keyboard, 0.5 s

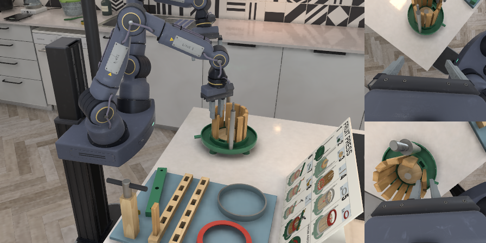R 119 641 1194, 0 100 0, -89 0 -46, 22. L 99 514 1475, 10 91 -39, -97 -1 -26, 110. Base. Camera 789, -1 49 87, 100 1 0

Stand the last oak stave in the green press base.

R> a7 r26 s16
